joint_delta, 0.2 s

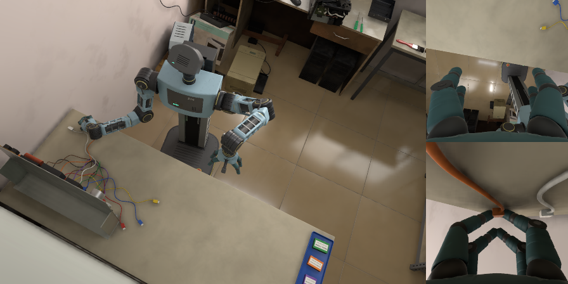R joints 6 0 39 100 -59 -96 -14, 251 -591 28, -48 -66 -57, 81 -59 0, 11, tips 18 -11 129, 19 15 131, -19 4 130, -19 -5 130. L joints 153 40 -129 74 -50 109 -65, 454 299 461, 0 0 -100, 0 -100 0, 112, tips 19 66 131, 19 -66 131, -19 -66 131, -19 66 131. Torso joints 645. Base. Camera 1026 295 1730, -46 -5 -89, -28 96 8

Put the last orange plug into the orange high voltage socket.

R504500496514496488486489t500515494i500472485m500476484r500524484 B500500500
